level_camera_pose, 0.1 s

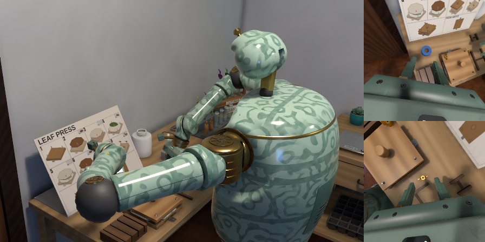R -25 859 1378, -35 91 -21, -52 0 85, 50. L -231 736 1095, -27 80 54, 89 0 45, 42. Base. Camera 1759, 2 42 91, 100 -4 0
R494715594465591479448500585050 L442684524473580554589500545042 B500500500

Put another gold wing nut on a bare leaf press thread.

R493716594
